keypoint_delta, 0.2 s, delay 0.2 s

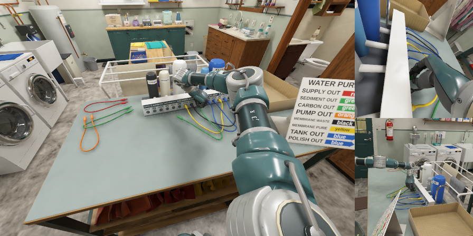R 130 479 629, 2 99 17, 98 1 -19, 0, tips 6 44 123, 24 55 126, 6 59 128, -10 41 62, -22 40 56. Base. Head -36 43. Camera 1381, 0 68 73, 100 0 0

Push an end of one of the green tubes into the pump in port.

R497498503499499503499500503t509507499i499495498m499488495r500500499l500500500 E500500
